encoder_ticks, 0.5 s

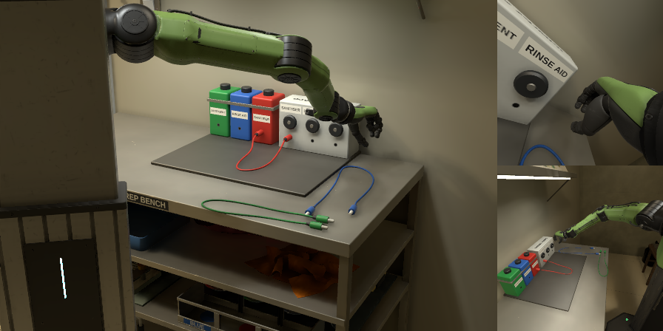R joints -35 80 65 -31 108, 334 -807 90, 12 -44 -89, 48 -76 45, 28, tips 15 26 125, 24 68 125, 6 68 125, -10 40 66. Torso joints 700. Base. Camera -1318 -166 654, 92 -16 -35, -18 -98 0
1651,2960,2789,1701,3279,28,15,26,125,24,68,125,6,68,125,-10,40,66,700,0,0,2048

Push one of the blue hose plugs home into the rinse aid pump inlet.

1541,3021,2610,2195,3166,28,15,26,125,24,68,125,6,68,125,-10,40,66,700,0,0,2048
